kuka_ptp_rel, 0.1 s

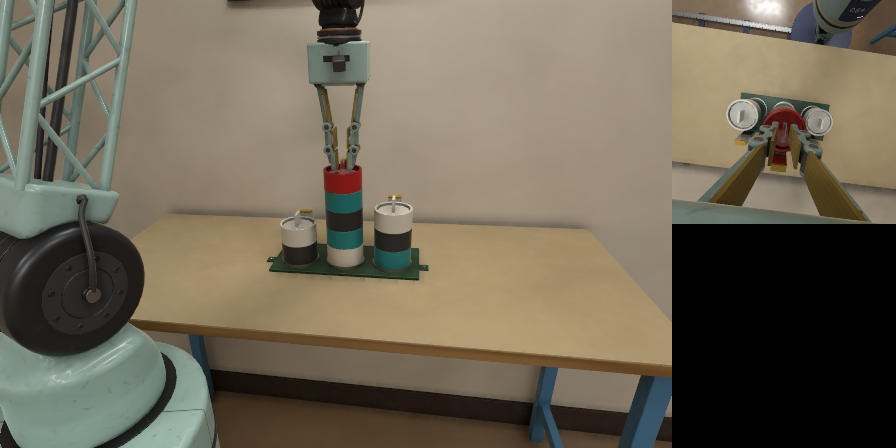R joints 35 17 115 0 48 -22, 534 -353 1050, 0 0 -100, 22 97 0, 22. Torso joints 33. Base. Camera -392 -301 1289, 92 -3 -39, -5 -100 -3

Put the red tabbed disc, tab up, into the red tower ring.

PTP_REL {A1 0.00, A2 -0.69, A3 -1.11, A4 0.00, A5 1.83, A6 0.00}
